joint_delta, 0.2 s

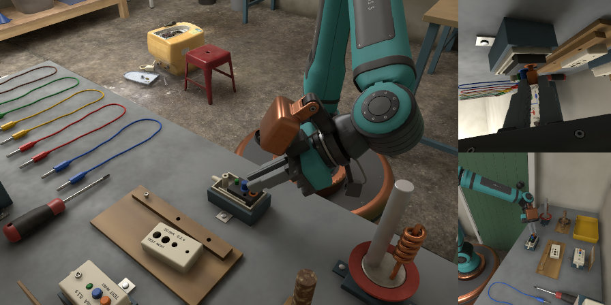R joints -16 -3 121 -59 73 112, 618 -31 75, 25 -78 -57, 95 31 0, 11. Camera 1032 87 497, -71 -29 -64, -36 93 -1

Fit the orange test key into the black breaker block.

R500502504498496505497
